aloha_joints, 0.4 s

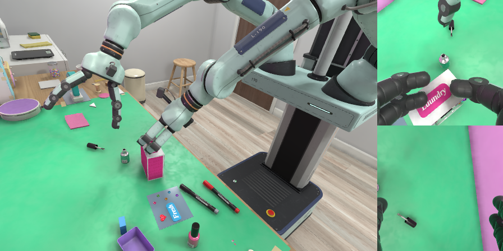R joints -6 65 -13 49 -10 40 -2, 929 -191 186, 54 13 -83, 84 -22 50, 152, tips 0 -92 176, 15 90 178, -15 90 178. L joints -15 64 0 80 -4 7 51, 791 -79 112, 49 -41 -77, -72 -68 -9, 27, tips 0 24 158, 15 -22 160, -15 -29 160. Torso joints 530. Camera 1025 394 515, -53 -65 -55, -80 59 8
[-0.261, 1.115, -0.005, 1.400, -0.065, 0.118, 0.895, 0.18, 0.000, 0.024, 0.158, 0.015, -0.022, 0.160, -0.015, -0.029, 0.160, -0.100, 1.140, -0.227, 0.849, -0.170, 0.694, -0.036, 1.00, 0.000, -0.092, 0.176, 0.015, 0.090, 0.178, -0.015, 0.090, 0.178, 0.530]

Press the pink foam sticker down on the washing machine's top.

[-0.436, 1.117, -0.216, 1.397, 0.058, 0.144, 1.081, 0.23, 0.000, 0.030, 0.159, 0.015, -0.029, 0.160, -0.015, -0.028, 0.160, -0.099, 1.141, -0.227, 0.849, -0.170, 0.694, -0.036, 1.00, 0.000, -0.091, 0.177, 0.015, 0.090, 0.178, -0.015, 0.090, 0.178, 0.530]
